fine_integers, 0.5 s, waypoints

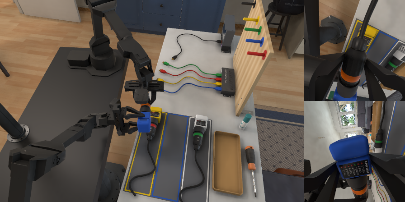R 325 41 157, 100 7 5, 6 -15 -99, 53. L 330 129 154, 5 -11 -99, 100 1 5, 38. Camera 399 -417 847, -5 63 -78, 100 8 0
32490,4089,15710,-13014,10451,-12996,5267,32982,12929,15409,21295,21486,-662,3765

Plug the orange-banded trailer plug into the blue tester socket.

32391,4234,15650,-12629,10761,-12579,4245,32837,12663,15510,21067,21688,-687,2744
